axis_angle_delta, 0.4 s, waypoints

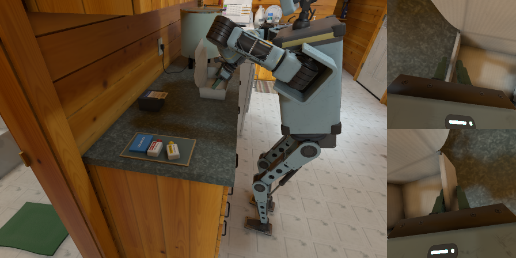R 489 -197 90, 53 11 -84, 20 -98 0, 24. L 438 23 91, 53 12 -84, 21 -98 0, 24. Base. Camera 96 1128 564, 32 -76 -56, -92 -40 1

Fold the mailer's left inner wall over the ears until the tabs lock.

right position: -0.9 -0.2 1.3; rotation: 0.06 0.92 -0.40 0.2; gripper: 2.4
left position: -0.9 -0.3 1.4; rotation: 0.43 -0.02 0.90 0.4
base: 0.0 0.0 0.0
